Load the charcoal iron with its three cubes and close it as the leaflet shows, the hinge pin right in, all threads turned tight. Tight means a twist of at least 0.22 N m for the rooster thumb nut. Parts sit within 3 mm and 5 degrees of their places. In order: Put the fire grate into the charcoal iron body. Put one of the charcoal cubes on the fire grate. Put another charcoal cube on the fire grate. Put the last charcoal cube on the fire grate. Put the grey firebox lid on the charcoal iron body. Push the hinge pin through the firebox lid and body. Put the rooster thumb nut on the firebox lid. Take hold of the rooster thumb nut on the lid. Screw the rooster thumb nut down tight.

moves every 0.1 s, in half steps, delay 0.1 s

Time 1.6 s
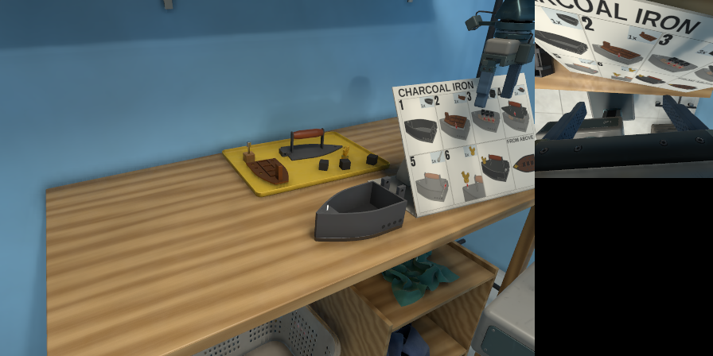C528 R624557448500600501579500561110e642473365

hold
B500500502
B500500508
B500500518
B500500528
R498500499 B500500537
B500500544
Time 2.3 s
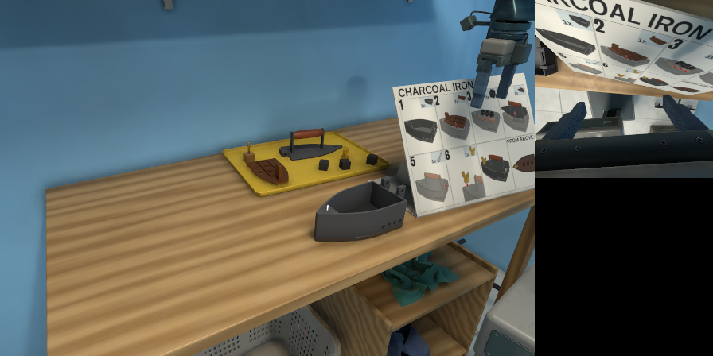C528 R620557447500600501577500564110e641473365

B500500552
B500500559
B500500565
B500500571
R499500499 B500500576
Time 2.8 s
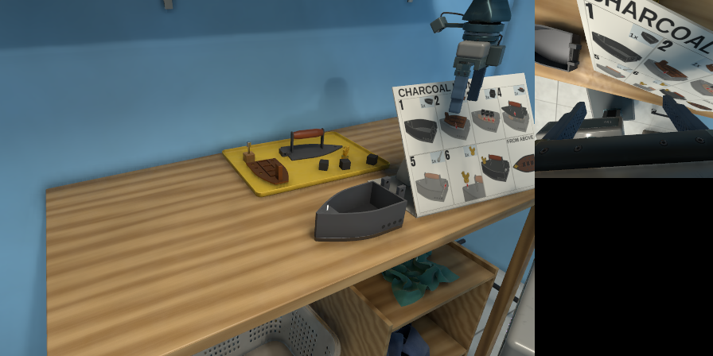C528 R602557439500600501564500577110e638473363

B500500582
B500500585
B500500588
B500500589
B500500590
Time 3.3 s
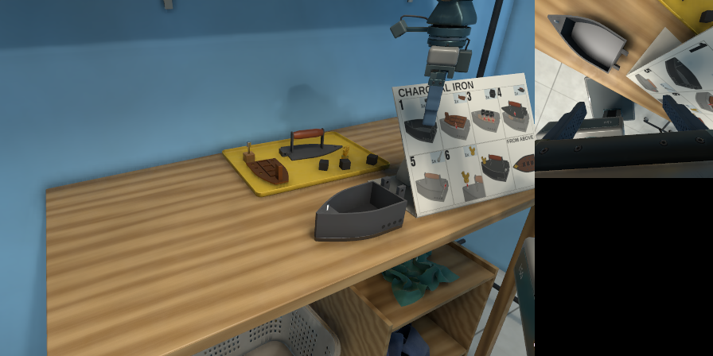C528 R578557422500600501540500592110e635473358

B500500590
B500500589
B500500587
B500500584
B500500580
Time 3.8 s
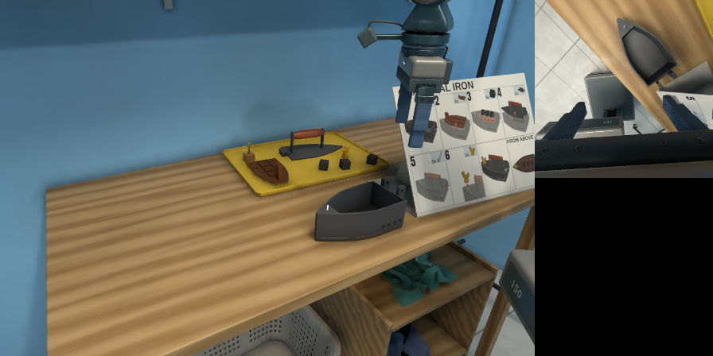C528 R559557396499600501510499600110e632473353

B500500575
B500500569
B500500562
B500500555
R500500502 B500500548
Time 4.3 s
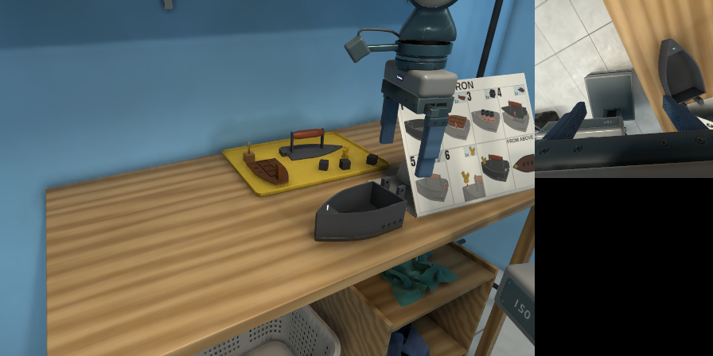C528 R550557371499600500484499599110e632473348

B500500540
B500500531
B500500522
B500500513
R500500502 B501500505
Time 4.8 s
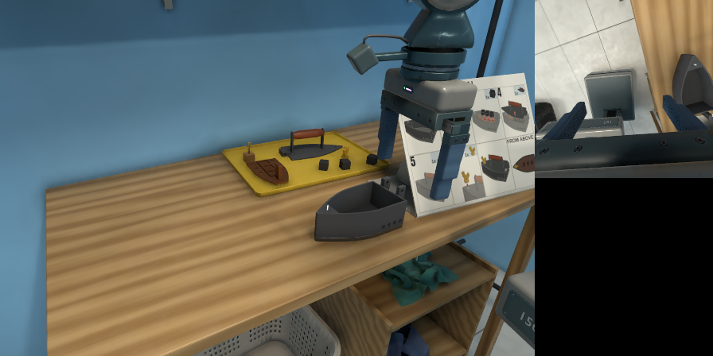C528 R548557358499600500471499596110e632473345

B508500501
B519500500
B532500500
B544500500
B554500500
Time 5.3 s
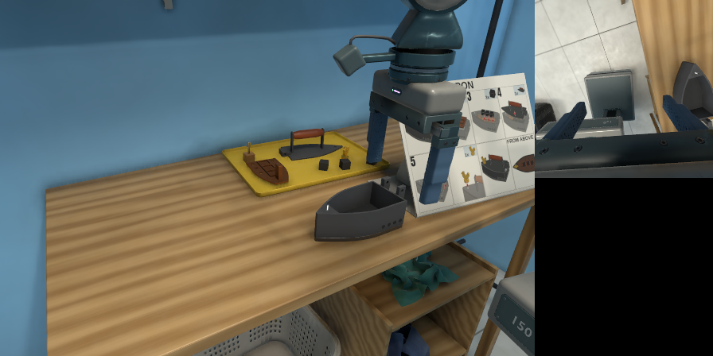C528 R542557355499600500470499595110e626473343

B562500500
B567500500
B569500500
B570500501
B568500501
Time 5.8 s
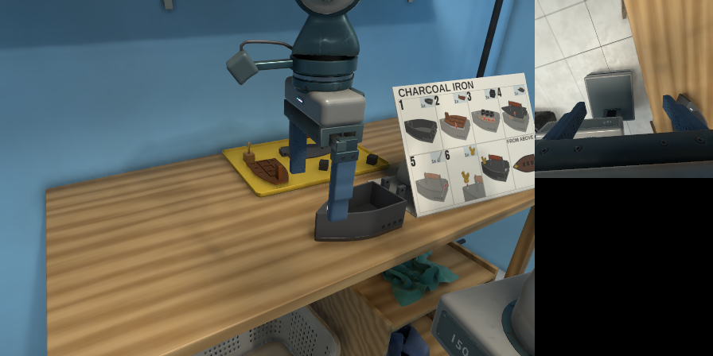C528 R512557346499600500470500595110e596473334

B564500501
B556500501
B547500501
B537500500
B525500500
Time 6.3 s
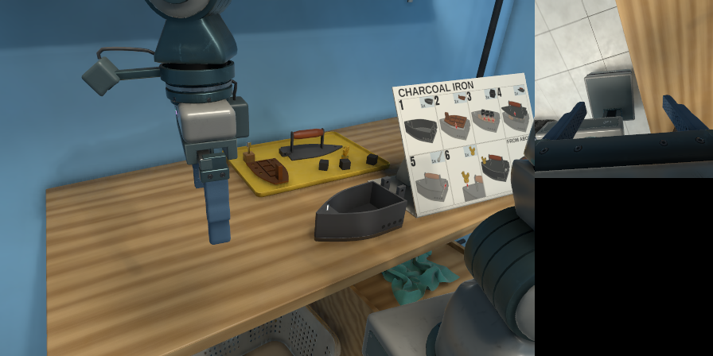C528 R483557336499600500470500595110e567473325

B512500500
B503500497
B499500490
B499500480
B500500470
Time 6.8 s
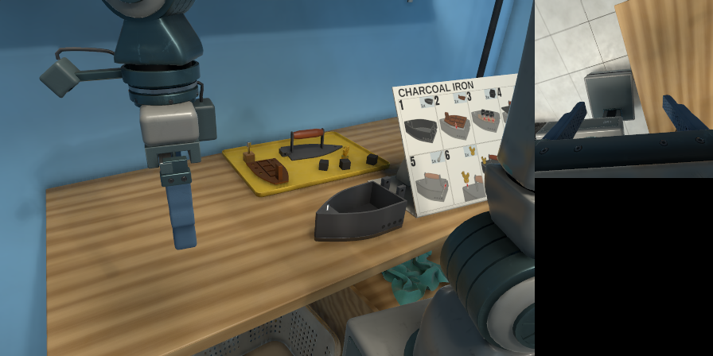C528 R477557335499600500470499596110e560473323

R500500502 B500500461
R500500502 B500500453
B500500445
B500500438
B500500432
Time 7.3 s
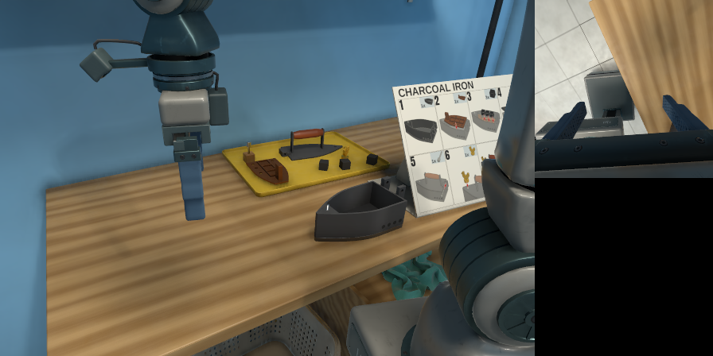C528 R479557350499600500484499599110e560473326

B500500427
B500500422
R500500502 B500500417
B500500413
B500500411
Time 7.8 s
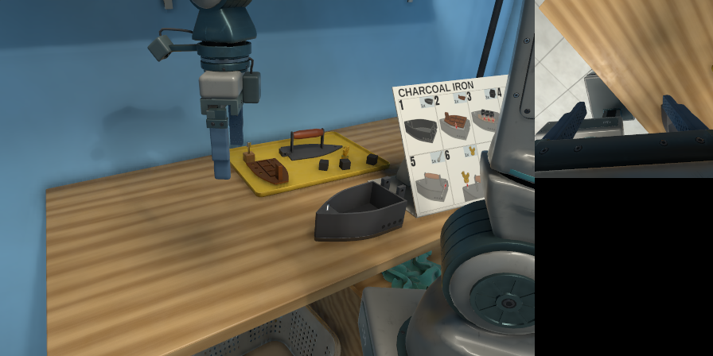C528 R488557375499600501510500600110e561473331

B500500410
B500500410
B500500411
B500500412
B500500415
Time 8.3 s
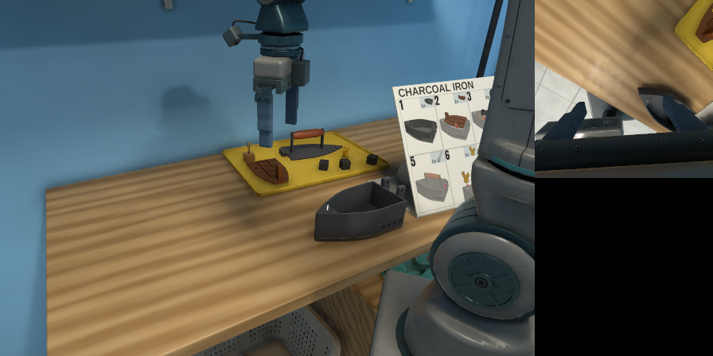C528 R508557401500600501540500592110e563473337

B500500418
B500500423
B500500429
B500500435
B500500442
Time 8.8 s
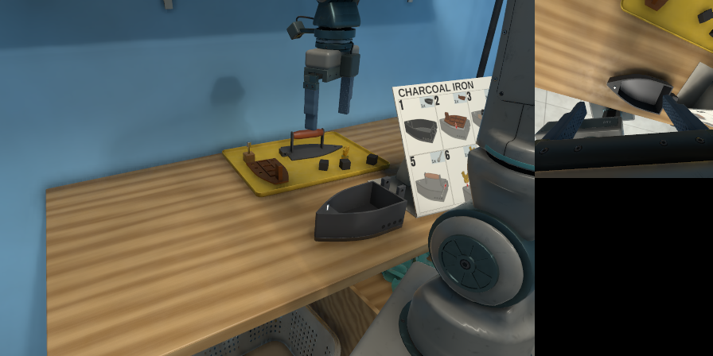C528 R531557418500600501564500577110e567473341

R498500499 B500500449
B500500458
B500500467
B500500476
B500500484
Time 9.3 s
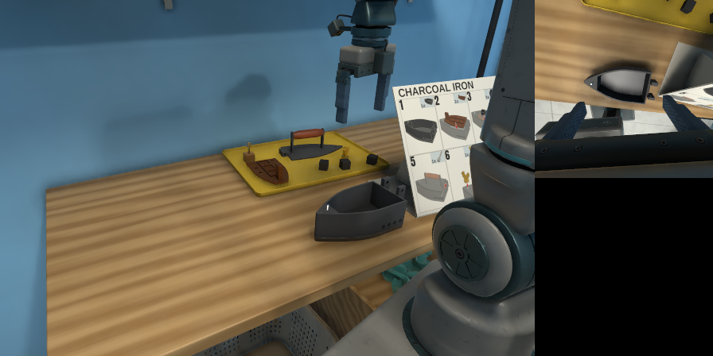C528 R547557425500600501576500565110e569473343

R498500499
hold
hold
hold
hold
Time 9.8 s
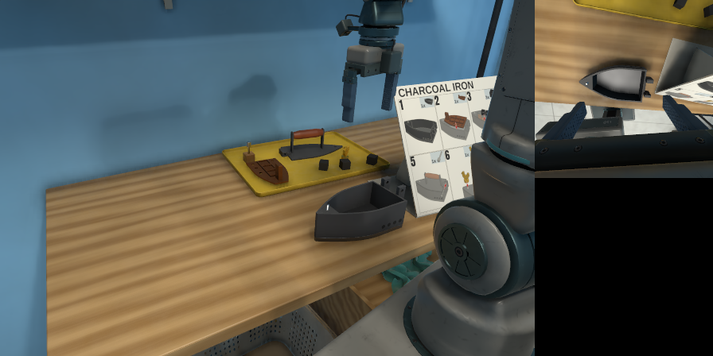C528 R550557425500600501578500563110e570473343

R485514514500502500500 B500500500
R467530532500506500494
R445550556500510500500
R433562569500514500481
R424572576500514500500
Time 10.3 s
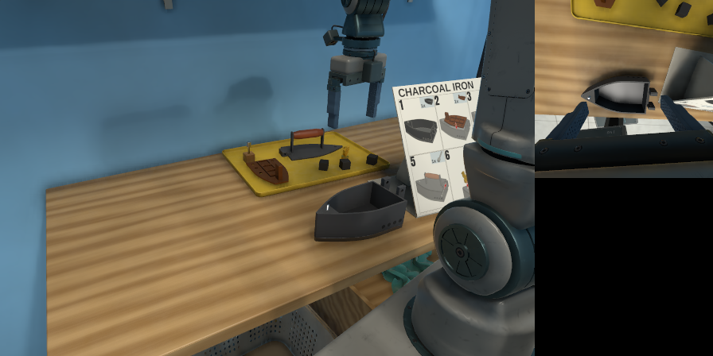C528 R542564433500600501581500559092e566473351

R420574578500514500487
R420574578500516500500
R420572578500516500486
R422572579502516501500
R424570576502514501488
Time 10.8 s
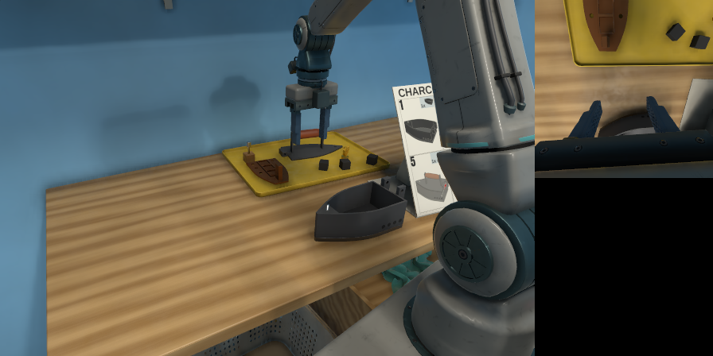C528 R522582452501600499588500548064e552483377

R434562568502512501500
R444550555502510501488
R460534539502508501500
R475522527502506501500
R488512516
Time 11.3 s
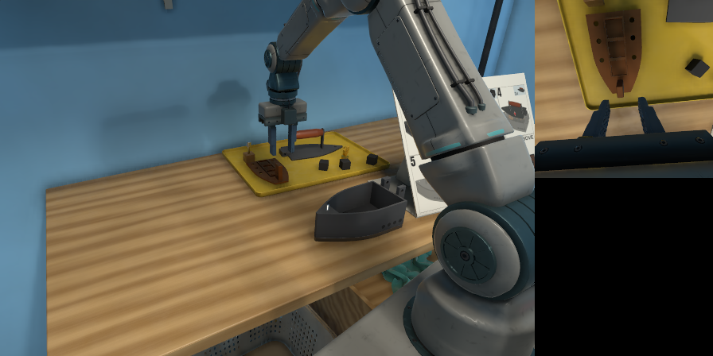C528 R508595466500600500592500539040e540497394

hold
R500500500
hold
hold
R499520497500498500492
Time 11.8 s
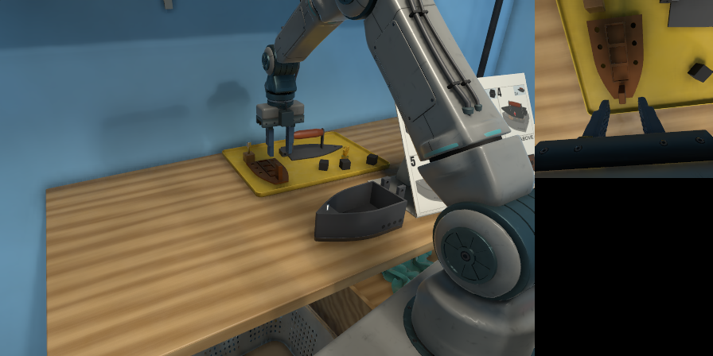C528 R507596467500600500592500539040e539498395

R497542493500498500490
R497558493
R498560496
R501550498
R500536500
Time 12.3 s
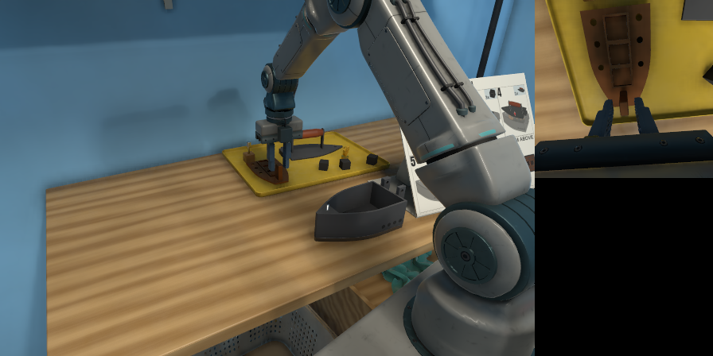C528 R507608467500600500592500540030e537501398

R500520500
R500510500500500500470
hold
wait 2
R500496500
R501474498
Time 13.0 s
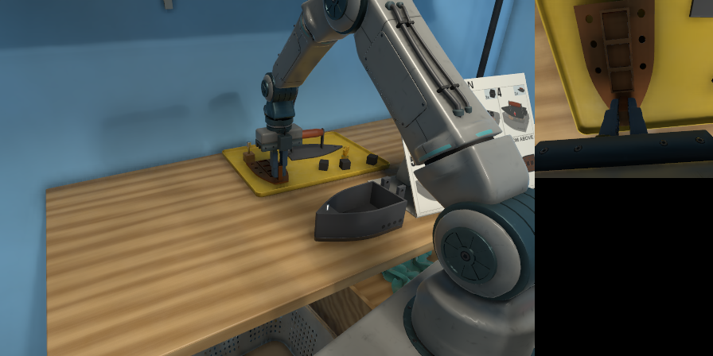C528 R507612467500600500592500540012e536504400

R504450493500504500500
R516436473502522501500
R530440446502542501500
R543450425502556501500
R547458418500562500500
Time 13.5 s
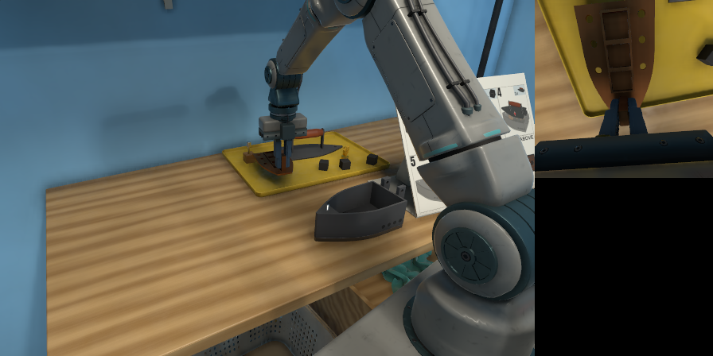C528 R510602461500600500597500526012e539496392

R549464415500564500500
R546466416501564498500
R547464414501564498500
R549464415501564498500
R550466416502564501500
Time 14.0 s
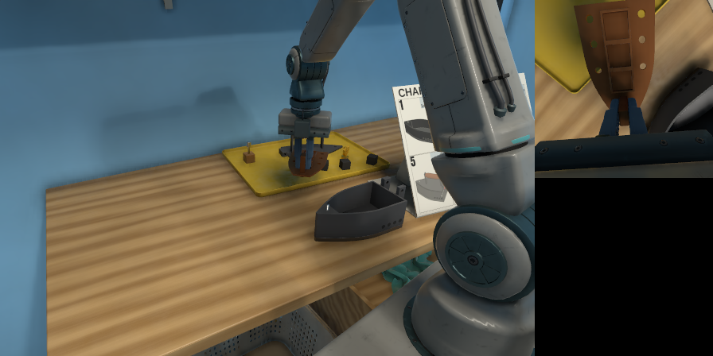C528 R522593440500600499596500471012e546483373

R549466415500564500500
R548466417501562498500
R546468420501560498500
R541480429501554498500
R534496443501544498500
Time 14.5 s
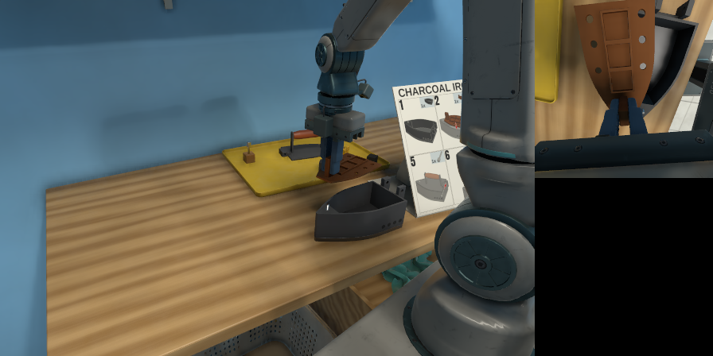C528 R534585419500600500566500425012e560474353

R520514467501526498500
R508524486
R502518497
hold
hold
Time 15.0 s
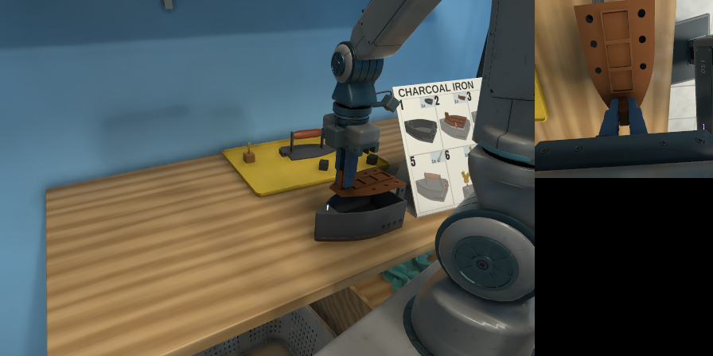C528 R538588411499600500549500413012e565473348

R502510501506502490500
R502524504510502483500
R501530503510500480500
R502526501507500485500
R500524500505500491500
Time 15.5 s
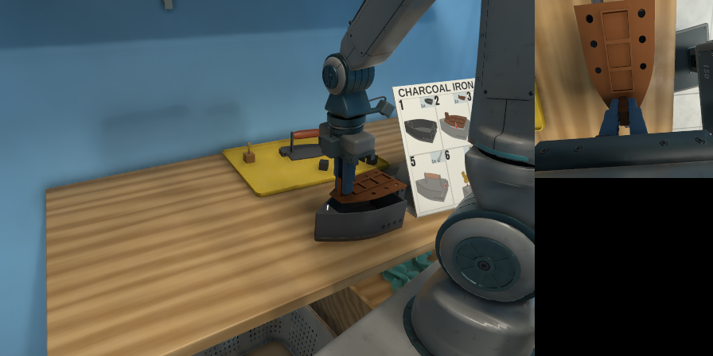C528 R539592411508600504548500412012e562474350

R501524498
R498524496
R496522495
R497522498
R498522499
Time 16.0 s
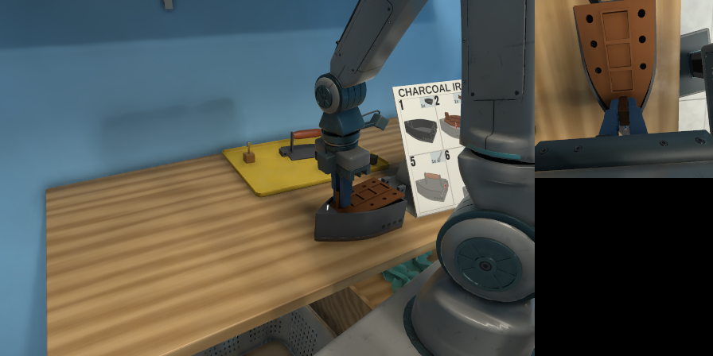C528 R538599411511599506548500412012e557475354

R502526501498500503500
R502528501494500510500
R503528502492500514500
R503526502492500514500
R502520501495500509500
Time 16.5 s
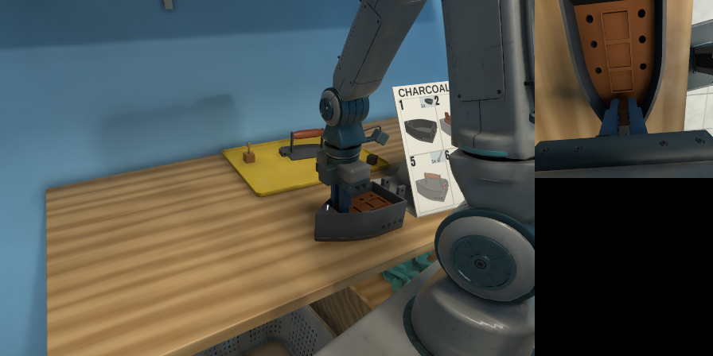C528 R538606411505600502549500413012e553477360

R502512501
R500504500
R500502500500500500510
R500500500500500500505
hold
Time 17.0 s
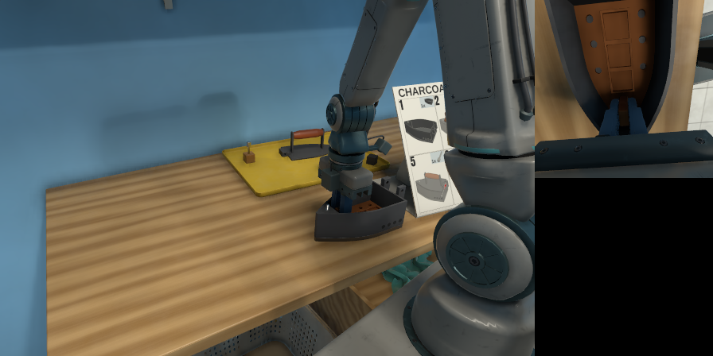C528 R538610411500600500549500413022e552478364

hold
hold
hold
R500476500
R500450500
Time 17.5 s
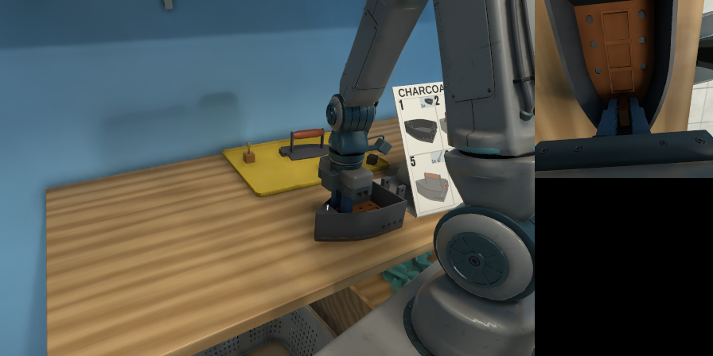C528 R538610411500600500549500413017e552478364

R501424503500502500500
R502422513500504500500
R500444551500514500500
R500478589500526500506
R500508617498534499500
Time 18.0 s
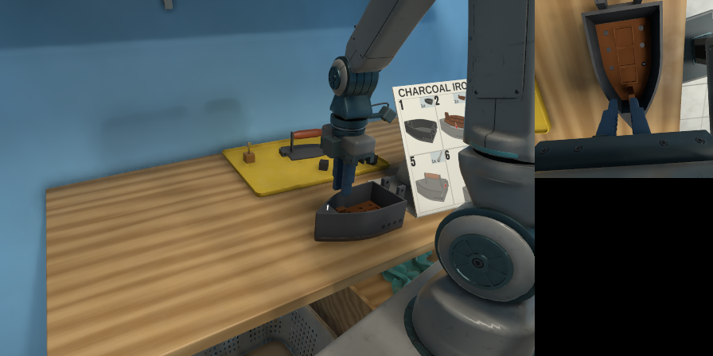C528 R538594417500600500543500410019e560475355

R501520627500538500506
R502522629500538500500
R503524630500538500507
R502524629503538499500
R502524629503538499506
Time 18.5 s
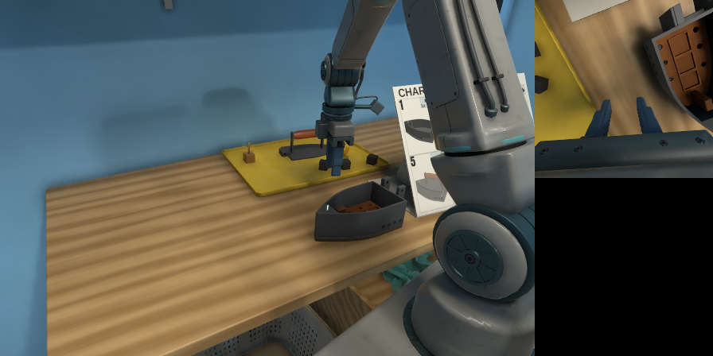C528 R539599449500600499511499401036e547484378

R500522628503536499500
R502522625502536501506
R501520608502532501500
R500516589502526501505
R500512563502518501500
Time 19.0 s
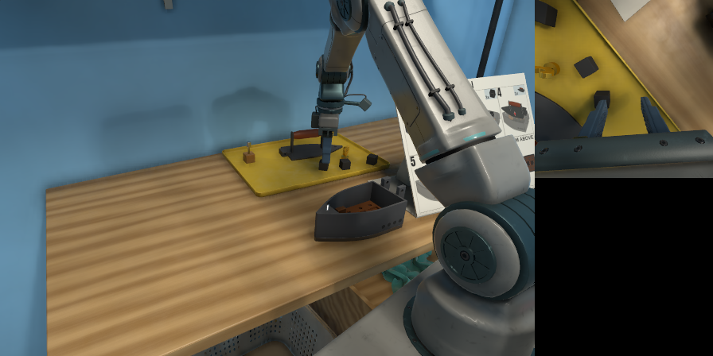C528 R539604479500600499481499402053e541502400

R502508543502512501500
R501502522
R499500509501502498500
hold
hold
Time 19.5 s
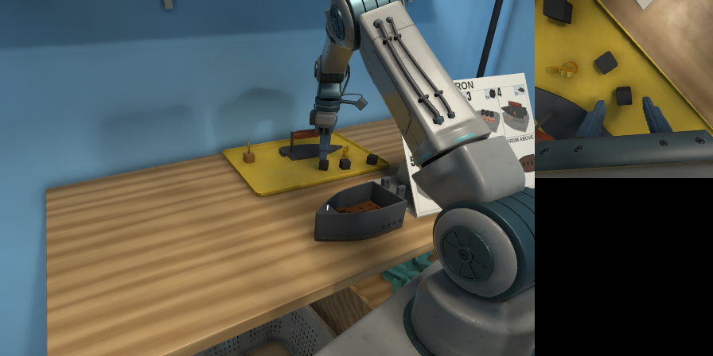C528 R539605486500600500474500403053e540509407

hold
R501514498500500500493
R501528498500502500490
R501538498
R501538498
R501532498
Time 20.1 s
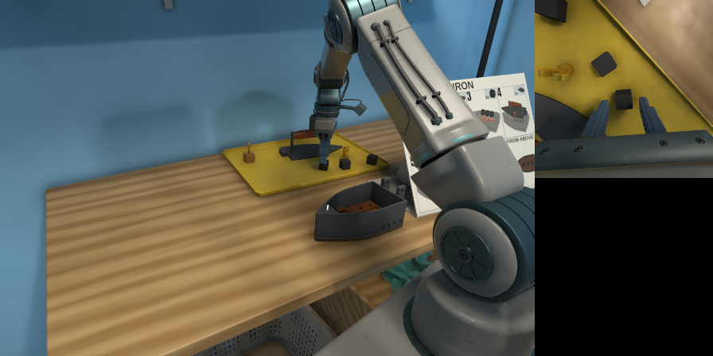C528 R539610486500600500473500404043e539511408

R500522500
R500512500
R500504500500500500460
R500500500500500500460
R500500500500500500460
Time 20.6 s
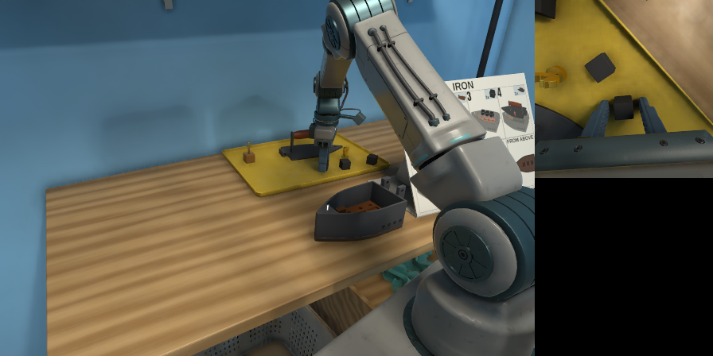C528 R539615486501600500473500404041e539513409

hold
R500496500
R500476500
R503454495500498500500
R511444467502488501500
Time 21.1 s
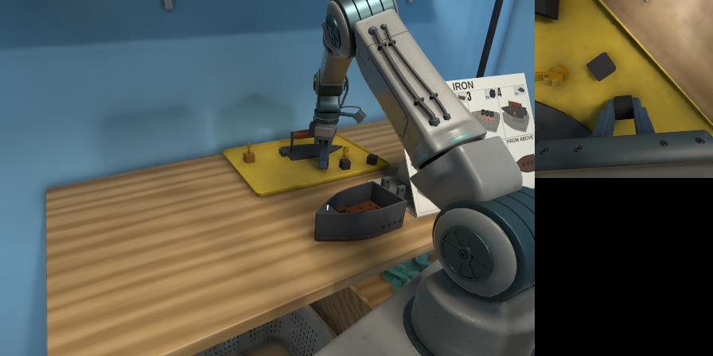C528 R539612486500600500473500404024e539513409

R523446434499476502500
R532454405499468502500
R537460392498462499500
R537466384498460499500
R538466383498458499500
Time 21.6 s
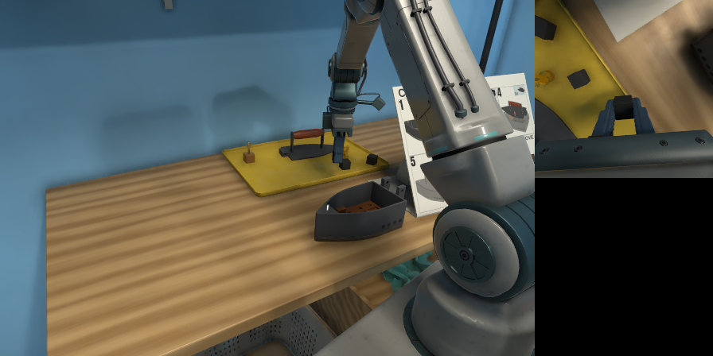C528 R546600466500600501497501400024e544496395

R541466382500458500500
R541466382500458500500
R539466384497460501500
R537476387497460501500
R535508400498464499500
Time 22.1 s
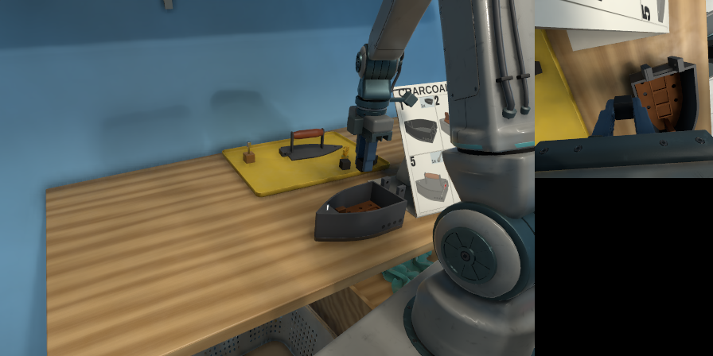C528 R556592437500600501532501405024e557479371

R528546419498472499500
R516570454498484499500
R508572484
R502558497
R500540500500500500500
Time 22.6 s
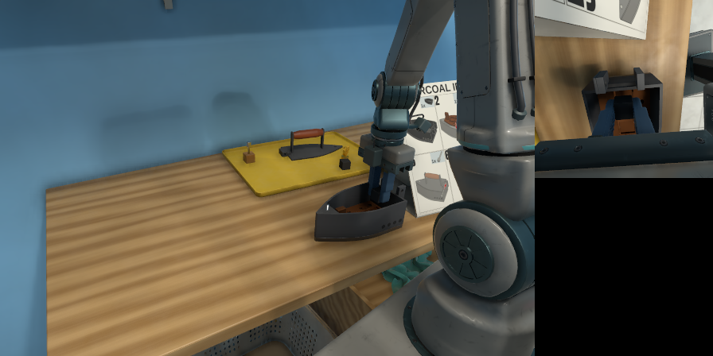C528 R561605423500600500548500412024e560477366

R500520500
hold
hold
hold
R500504500
R498508499
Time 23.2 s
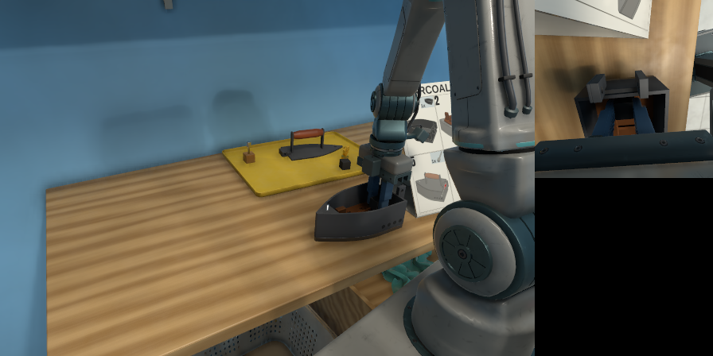C528 R561608423500600500548500412024e558479371

R498512499
R500512500
R500510500
R500506500500500500512
hold
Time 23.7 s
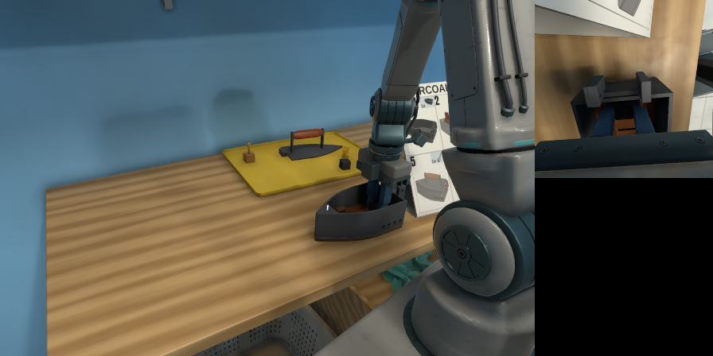C528 R561611423500600500548500412024e558480373

hold
hold
hold
hold
R500476500
R500448500
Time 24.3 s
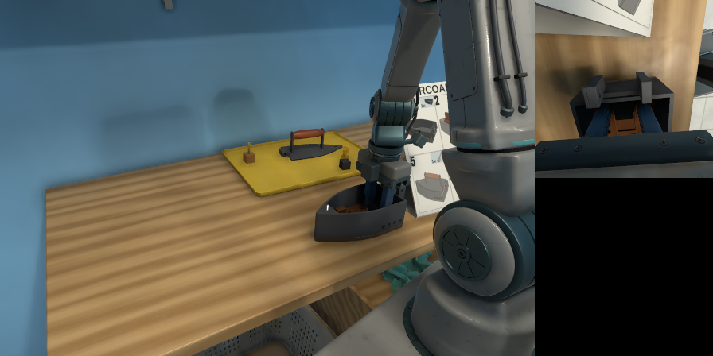C528 R561611423500600500548500412036e558480373

R500424500
R496420507
R474434536500504500500
R451458566500510500505
R436482595498514499500
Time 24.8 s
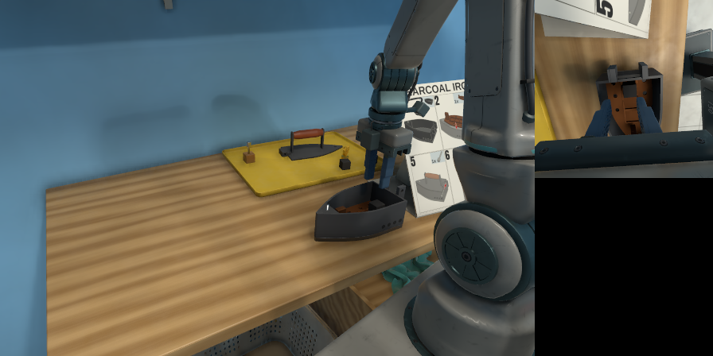C528 R558594427500600500546501411036e561476362

R435498608500516500507
R444512616500516500500
R457522619500516500503
R474530624502516501500
R491536623502516501500
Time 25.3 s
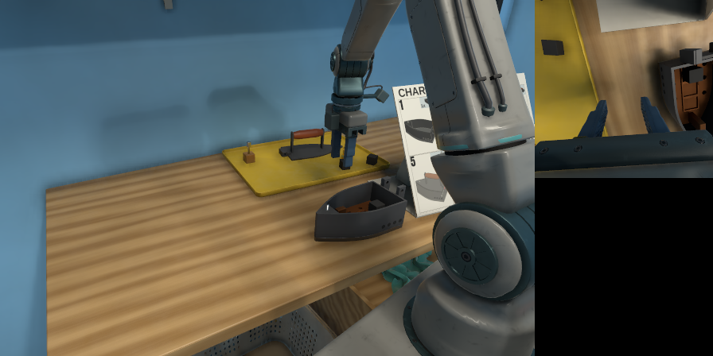C528 R544595455501600499534499406048e549485381

R514538620502514501500
R534536611502514501500
R547530593502512501500
R550524572502510501503
R541516548
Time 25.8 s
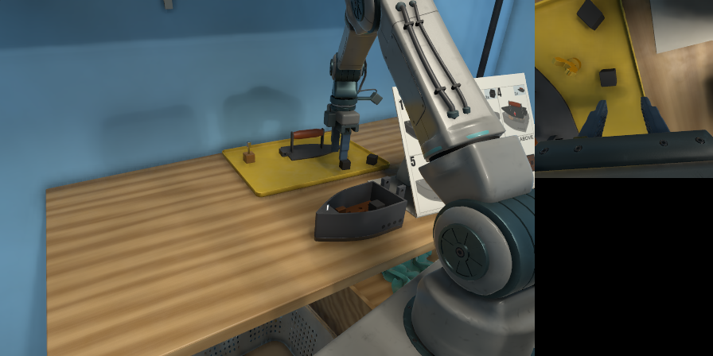C528 R549604482500600499523499403048e547503403

R532510528503504499500
R515504514
hold
R502500501500500500500
hold
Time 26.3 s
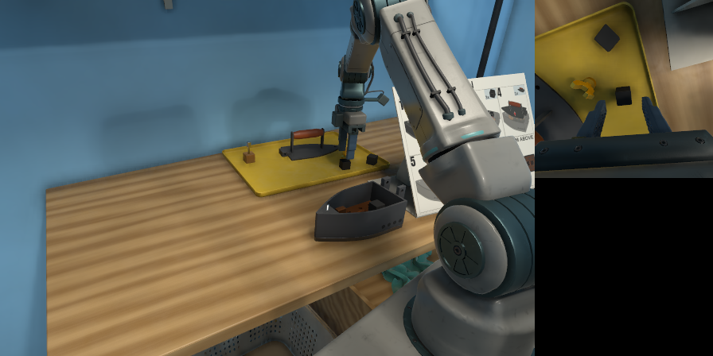C528 R555606488500600500520500402051e549508409

hold
hold
hold
R500522500500498500489
R500542500500496500500e507516516
R500550500
